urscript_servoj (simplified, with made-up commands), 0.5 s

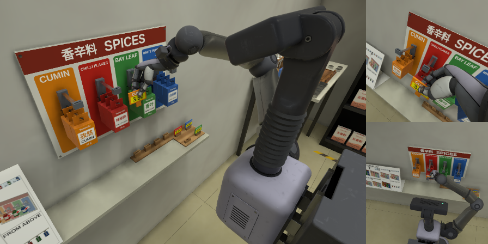R joints 138 37 88 104 -74 -69 80, 428 55 1228, 0 47 -88, 100 7 3, 0, tips 13 33 104, 18 47 105, 3 45 105, -10 44 102. Torso joints 729. Base. Camera -29 380 1522, 53 -61 -58, -73 -68 4
servoj([2.4023, 0.6376, 1.5401, 1.8165, -1.2996, -1.1959, 1.3988])
rq_move(254)
set_thumb([0.013, 0.033, 0.104])
set_index([0.018, 0.047, 0.105])
set_middle([0.003, 0.045, 0.105])
set_ring([-0.010, 0.044, 0.102])
set_torso([0.729])
set_base([0.000, 0.000, 0.0000])

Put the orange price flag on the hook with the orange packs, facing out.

servoj([2.3783, 0.1294, 1.5530, 1.1883, -1.2652, -1.2158, 1.2651])
rq_move(255)
set_thumb([0.014, 0.039, 0.102])
set_index([0.018, 0.044, 0.104])
set_ring([-0.011, 0.043, 0.102])
